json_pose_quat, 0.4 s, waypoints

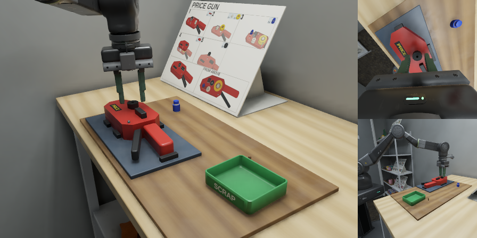R 665 342 87, 0 0 -100, 74 -67 0, 38. Camera 177 -204 347, 70 58 -41, 62 -78 -5
{"arm": {"position": [0.665, 0.342, 0.087], "rotation": [0.002, 0.915, 0.404, -0.001], "gripper": 0.038}}

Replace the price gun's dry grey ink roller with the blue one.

{"arm": {"position": [0.665, 0.342, 0.072]}}
